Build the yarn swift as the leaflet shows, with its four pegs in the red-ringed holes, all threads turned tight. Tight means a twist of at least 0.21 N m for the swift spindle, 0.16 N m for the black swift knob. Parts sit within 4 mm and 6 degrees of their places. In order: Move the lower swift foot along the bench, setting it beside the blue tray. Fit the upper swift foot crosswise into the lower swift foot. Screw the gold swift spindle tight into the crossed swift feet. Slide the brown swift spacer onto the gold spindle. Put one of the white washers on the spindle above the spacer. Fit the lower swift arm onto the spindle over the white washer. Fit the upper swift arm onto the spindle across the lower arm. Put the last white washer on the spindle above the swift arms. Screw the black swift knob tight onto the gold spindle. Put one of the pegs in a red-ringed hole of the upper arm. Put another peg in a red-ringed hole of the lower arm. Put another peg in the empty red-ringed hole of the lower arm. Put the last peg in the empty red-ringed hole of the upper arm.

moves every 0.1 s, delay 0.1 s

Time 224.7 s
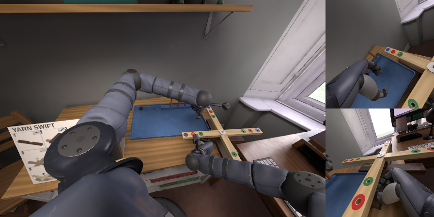C544 R560657338499560580600499502001t519534624i517556624m506544573r490541565l479539558e584584260 L552625362500600500472500404044t515483625i523424626m506424625r490459566l479461560e468566356 E546544

L458505524500481501500t500499500i500501500m501500500r500501500l500501500
L458506524500481501500t500501500r500500501l500500501
L458506524500481500500m500497500l500500501
L458506525500482500500
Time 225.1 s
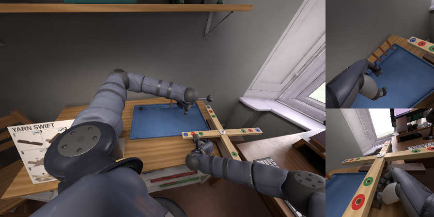C544 R560657338499560580600499502001t519534624i517556624m506544573r490541565l479539558e584583260 L533627372500600500500500400041t515481624i523425626m507425625r490460566l479461560e455565355 E546544

L457506525499482500500
L457507524499481501500e475497494
L458507524500481501500e478496494
L458507525500482501500
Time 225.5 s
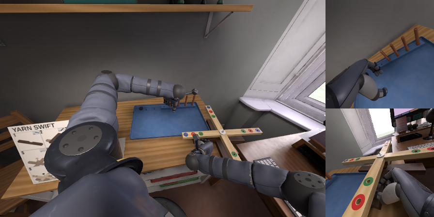C544 R560657338499560580600499502001t519534624i517556624m506544573r490541565l479539558e584584260 L514629382500600500527500404042t515482624i523425626m506424625r490460566l479461560e443566353 E546544

L457508525500482500500
L457508524500481500500
L458508524500481501500
L458508524500481501500
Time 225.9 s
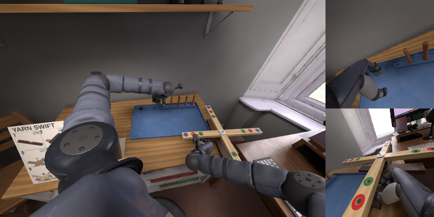C544 R560657338499560580600499502001t519534624i517556624m506544573r490541565l479539558e584584260 L495632392500600500553500415042t515482624i523425626m506424625r490460566l479461560e434565350 E546544

L458508525500482500500
L458509525500482500500
L458510525500481500500
L458512524500481501500e496499498
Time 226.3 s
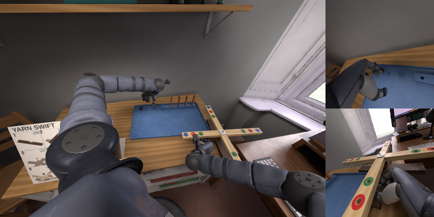C544 R560657338499560580600499502001t519534624i517556624m506544573r490541565l479539558e584584260 L476635402500600500574500433042t515482624i523425626m506424625r490460566l479461560e428566347 E546544

L459514523500483501500e498499499
L464516521500484500500
L472518516500488500500
L484518511500493500500
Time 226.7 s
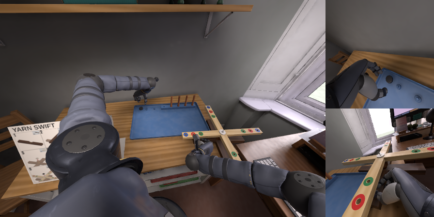C544 R560657338499560580600499502001t519534624i517556624m506544573r490541565l479539558e584584260 L459641411500600500589499453042t515482624i523425626m506424625r490460566l479461560e427566346 E546544

L493513506500496501500
L498507503
hold
hold
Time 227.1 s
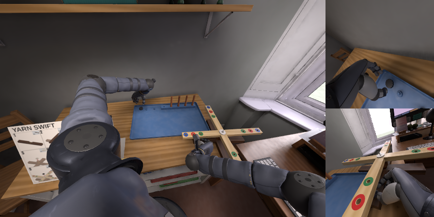C544 R560657338499560580600499502001t519534624i517556624m506544573r490541565l479539558e584584260 L456645413500600500591500458042t515482624i523425626m506424625r490460566l479461560e429567347 E546544

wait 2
L501512501
L502523501
L502530501
L501530502
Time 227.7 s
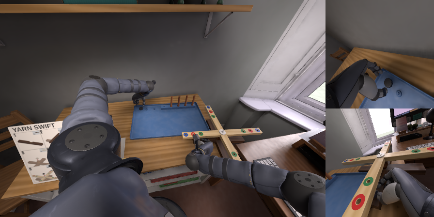C544 R560657338499560580600499502001t519534624i517556624m506544573r490541565l479539558e584584260 L456650413500600500591500458042t515482624i523425626m506424625r490460566l479461560e430569348 E546544

L500524501
L501517501
L501509501
hold
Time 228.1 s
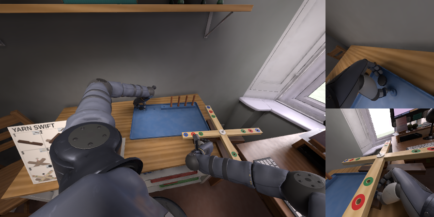C544 R560657338499560580600499502001t519534624i517556624m506544573r490541565l479539558e584584260 L456660412500600500591500458042t515482624i523425626m506424625r490460566l479461560e433573349 E546544

hold
Lt500491500i500509500m500508501
Lt500487500i500513500m500511501
Lt500487500i500513500m500512500
Lt500500499i500501500m500506500
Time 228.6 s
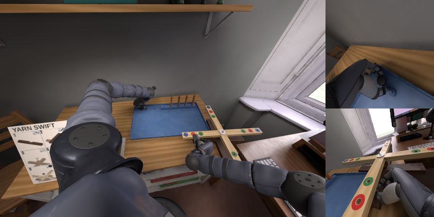C544 R560657338499560580600499502001t519534624i517556624m506544573r490541565l479539558e584584260 L456660412500600500591500458030t515476625i523432626m506430626r490460566l479461560e434573349 E546544

Lt501494498i500505498m500502498r500500499
Lt502484495i499508497m500505497r500500497l500500498
Lt502480495i499510497m500506497l501500497
Lr500500497
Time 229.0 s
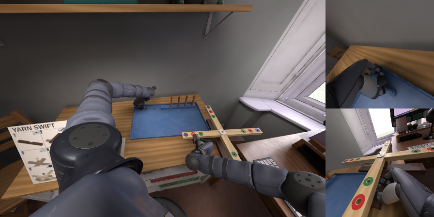C544 R560657338499560580600499502001t519534624i517556624m506544573r490541565l479539558e584584260 L456660412500600500591500458027t515475624i524434626m506434625r490459565l479461559e434573349 E546544

Lr500500497l501499497
hold
L501499502r500500497l500500498
L501495502r500500497l500500498
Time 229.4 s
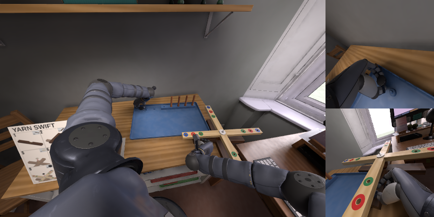C544 R560657338499560580600499502001t519534624i517556624m506544573r490541565l479539558e584584260 L456660412500600500591500458025t515474624i524434626m506434625r490460562l479460556e434573349 E546544

L501490501
L500486501r500499497l500499498
L500485502
L501487501
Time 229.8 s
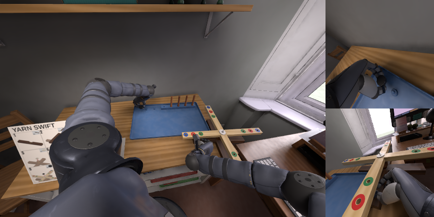C544 R560657338499560580600499502001t519534624i517556624m506544573r490541565l479539558e584584260 L456656413500600500591500458025t515474624i524434626m506434625r491459559l479460553e432571348 E546544

L501491501r499499499l500499498
hold
hold
Lr500499499
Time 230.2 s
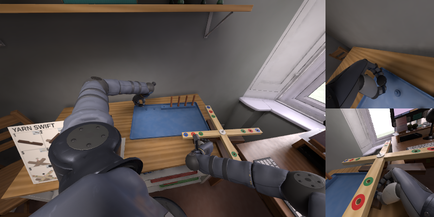C544 R560657338499560580600499502001t519534624i517556624m506544573r490541565l479539558e584584260 L456651412500600500591500458025t515474624i524434626m506434625r490458557l478459551e430570348 E546544

hold
hold
L505493500500501500500
L511484496500502500500e496491499
L523479490500504500500
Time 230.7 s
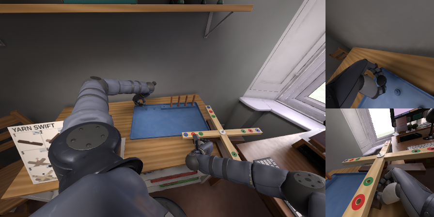C544 R560657338499560580600499502001t519534624i517556624m506544573r490541565l479539558e584584260 L457649412500600500590500457025t515474624i524434626m506434625r490457556l478459551e430570347 E546544

L535480484500505500500
L543483479500506500500
L547487477499507500500t503480495i498511497m500507498
L548490477499508500500t503478493i498512496m500508497
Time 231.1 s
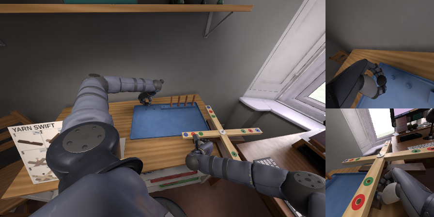C544 R560657338499560580600499502001t519534624i517556624m506544573r490541565l479539558e584584260 L472641404500600501587500450025t515474624i524434626m506434625r490457556l478459551e431567348 E546544

L548491477499508500500t503476493i498514496m499509497e520500508
L548492476499508500500t502483496i498510497m499506498e524499509
L548493476500508500500i498511497e527500509
L548494476500508500500m500506498e528502508
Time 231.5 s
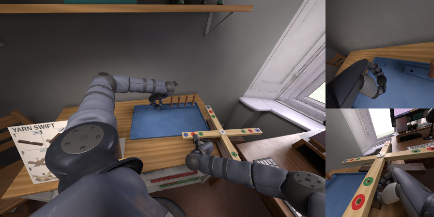C544 R560657338499560580600499502001t519534624i517556624m506544573r490541565l479539558e584584260 L493636393500600500580500440025t515474624i524434626m506434625r490457556l478459551e439567351 E546544

L548494477499507500500t502483495e533501508
L549494477499507500500
L549493476500508500500
L548494476500508500500
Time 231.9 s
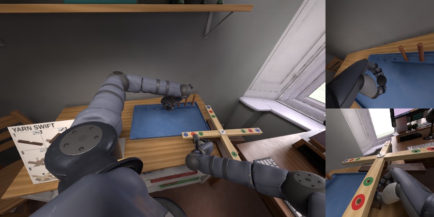C544 R560657338499560580600499502001t519534624i517556624m506544573r490541565l479539558e584584260 L513633382500600500573500431025t515474624i524434626m506434625r490457556l478459551e452568355 E546544

L548495476499508500500
L548496476499508500500e541500500
L548495476499508500500e544494498
L549495477500508500500e544487496
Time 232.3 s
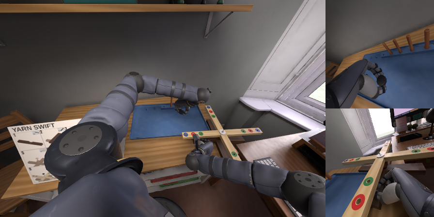C544 R560657338499560580600499502001t519534624i517556624m506544573r490541565l479539558e584583260 L534630371500600500564500423025t515474624i524434626m506434625r490457556l478459551e469569356 E546544

L549496477500508500500e546483493
L548496477500508500500e545487490
L548496476500507500500e542495487
L548497476499507499500e543500484
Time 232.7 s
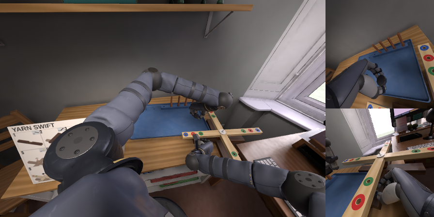C544 R560657338499560580600499502001t519534624i517556624m506544573r490541565l479539558e584583260 L554627360500600500554501416025t515474624i524434626m506434625r490457556l478459551e489563353 E546544

L549497476499508499500e543500481
L548499476500508500500t502480495i498512497m500507498e540501479
L548501477500508500500t502483495i498511497m500506498e539502476
L544506479500507500500t502482495e536506475
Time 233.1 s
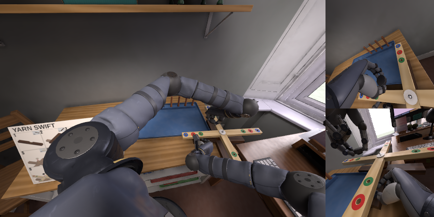C544 R560657338499560580600499502001t519534624i517556624m506544573r490541565l479539558e584583260 L575626349500600500545500410025t515474624i524434626m506434625r490457556l478459551e508563345 E546544

L538511482500506499500e531506476
L525516488500505499500t502480494i498513496m500508497
L514515495t502482495i498512497m500507498
L505511499t502483496i498511497m500506498
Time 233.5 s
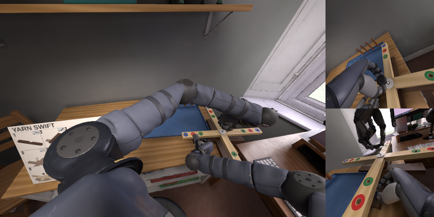C544 R560657338499560580600499502001t519534624i517556624m506544573r490541565l479539558e584584261 L588631342500600500537500407025t515474624i524434626m506434625r490457556l478459551e520565335 E546544

hold
hold
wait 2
L501503502
L500505503
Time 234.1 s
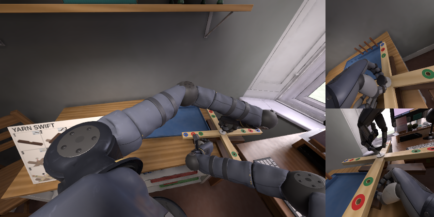C544 R560657338499560580600499502001t519534624i517556624m506544573r490541565l479539558e584583260 L589632341500600500537500407025t515474624i523433626m506434625r490457556l478459551e522567334 E546544

L500506503
L500506502
L501508502
L501509502
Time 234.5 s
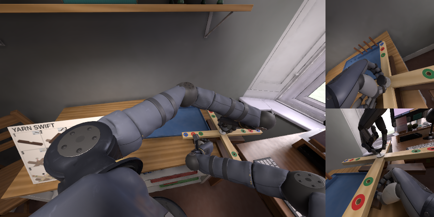C544 R560657338499560580600499502001t519534624i517556624m506544573r490541565l479539558e584583260 L589634342501600500537500407025t515474624i523433626m506434625r490457556l478459551e522568333 E546544

L500508501
L500507501
L501504502
hold
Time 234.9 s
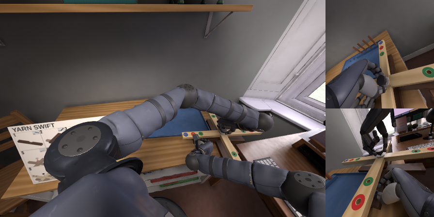C544 R560657338499560580600499502001t519534624i517556624m506544573r490541565l479539558e584584260 L589637342501600500537500407025t515474625i523434626m506434625r490457556l478459551e522570333 E546544

Lt501480494i499512496
Lt502478493i499513496m500508497
Lt502476493i498514496m500509497
Li498514496
hold
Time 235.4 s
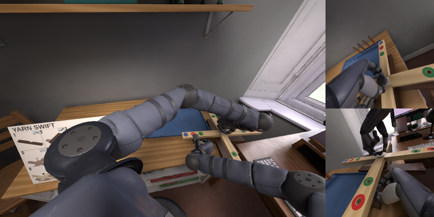C544 R560657338499560580600499502001t519534624i517556624m506544573r490541565l479539558e584584260 L589637342501600500537500407025t514474624i524434626m506434625r490457556l478459551e522570333 E546544

hold
L501502502500502501500t502480494i498512497m500507498
L502502502500507501500t502482495i498511497m500506498
L502503503500523500500t502484495i498510497m500505498
L501503503500540500500t502485496i499510497e475488523
L501503502500548500500t503486497i499509498m500504499
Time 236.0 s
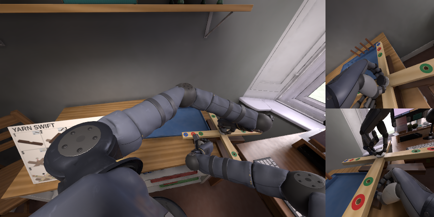C544 R560657338499560580600499502001t519534624i517556624m506544573r490541565l479539558e584584261 L589637342500600500522500403025t514474624i523434626m506434625r490457556l478459551e519569336 E546544

L501503502499550500500t503482495i499510497m500505498
L501503502499551500500t503481495m500506498e463490523
L501503502499551500500
L501503501500551500500
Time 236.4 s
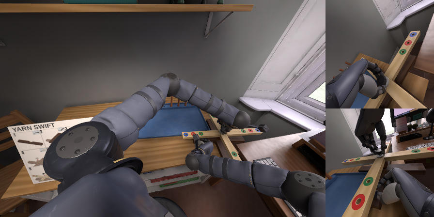C544 R560657338499560580600499502001t519534624i517556624m506544573r490541565l479539558e584584260 L589637342500600500453500412025t515475624i524434625m506434625r490457556l478459551e505564346 E546544

L501503501500550500500t502480494i498511497e473493512
Re499504500 L501503501499543500500e483487507
L501503501499535500500
L501502501499531500500
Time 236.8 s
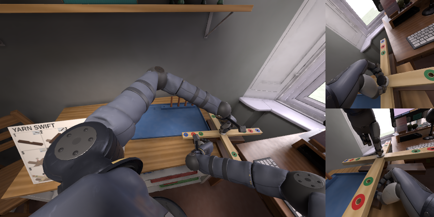C544 R560657338499560580600498502001t519534624i517556624m506544573r490541565l479539558e584583260 L589637342499600500407500463025t515474624i523434626m507434625r490457556l478459551e494560351 E546544

L501502501499530500500t501483495i499511497m500505498
L501502502500528500500t501482495
L502502501500528499500t501485497i499510498m500504499
L502502501500529500500t501486497e496535499
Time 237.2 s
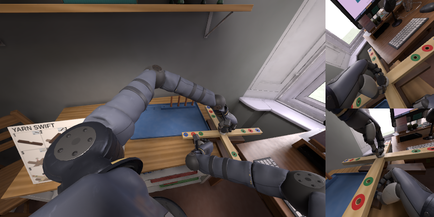C544 R560657338499560580600499502001t519534624i517556624m506544573r490541565l479539558e584583260 L589637342499600500400499506025t515474624i524434626m507434625r490457556l478459551e492560352 E546544

L502502501500533500500t501483496m500505499e502546494
L501502502499537500500i499510497
L501503502499541500500
L501503502500546500500t501484496i498510497m500504498
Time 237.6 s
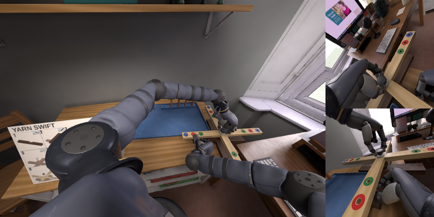C544 R560657338499560580600499502001t519534624i517556624m506544573r490541565l479539558e584583260 L589637342500600500414500552025t515474624i524434626m507434626r490457556l478459551e493576349 E546544

L501502501500539500500t501486496i498509497
L501502501500520500500
Lm500503499
Lt501482495i499510497m500504498
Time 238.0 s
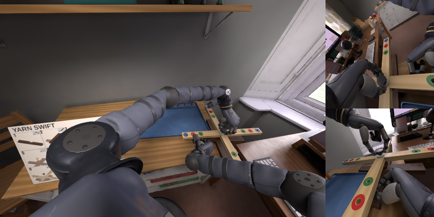C544 R560657338499560580600499502001t519534624i517556624m506544573r490541565l479539558e584584261 L589637342501600499450501586026t516475624i524434626m507434625r490457556l478459551e506579343 E546544

Lm500505498
Lt501484496
Lt500488497i499507498m500503499
L500502501500499500500t500496500i499502500m500501500
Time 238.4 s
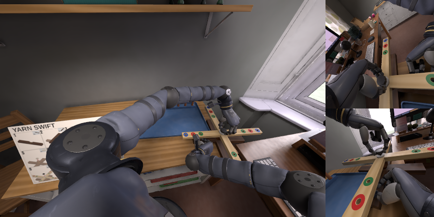C544 R560657338499560580600499502001t519534624i517556624m506544573r490541565l479539558e584583260 L589637342500600500450500587025t515474624i524434626m507434625r490457556l478459551e507578343 E546544

L501502501500497500500t500501500i500499500m500499500
L501502502500496501500t500502500i500498500m500498500
L501502502500493501500t500503500i500497500m500496500
L501502502500476500500t500503500i500496500m500495500
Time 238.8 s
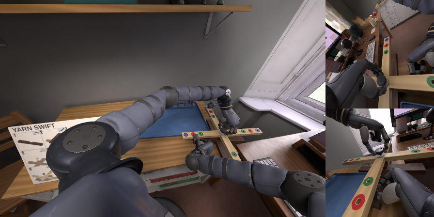C544 R560657338499560580600499502001t519534624i517556624m506544573r490541565l479539558e584583260 L589637342500600500446500584030t515477624i524432626m507432625r490457556l478459551e506579343 E546544

L500502502500459500500t500505500i500494500m500494500r500500503l500500503e461492521
L499501502500456500500r500501504l500501503
L500500501500462499500t500501500r500502507l501502506
L501501501499465499500r500501504l500501503
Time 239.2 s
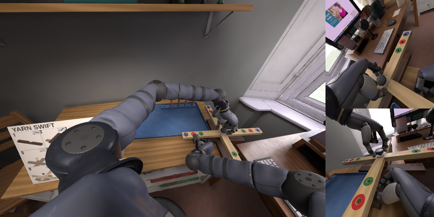C544 R560657338499560580600498502001t519534624i517556624m506544573r490541565l479539558e585583260 L589637342499600501410499544040t515481624i524426626m507426625r490458559l478459553e494575350 E546544

L502501501499467500500r500499503e493477505
L501501501499468500500r500500502l500500502
L501501501500468500500
L500502501500467500500e506493499
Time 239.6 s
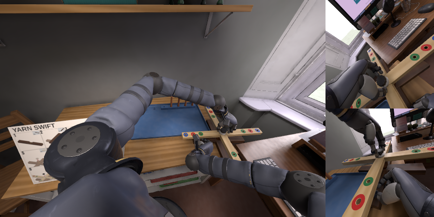C544 R560657338499560580600499502001t519534624i517556624m506544573r490541565l479539558e584584260 L589638342500600500400500498040t515481624i524426626m507426625r490459564l478460557e489567352 E546544

L502501502500464500500r500500502l500500502
L502501502500461500500r500500502
L502501502500456500500r500501501e520507492
L501501502500450500500l501501501e531504487
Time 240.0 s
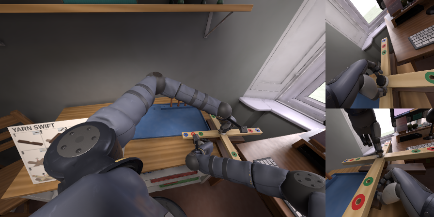C544 R560657338499560580600499502001t519534624i517556624m506544573r490541565l479539558e584583260 L589637342500600500416500446040t515481624i524426626m507426625r490459566l478460559e493566351 E546544

L502501502500446500500
L502502502500445500500
L501502501500445501500e542511473
L500502501500445501500
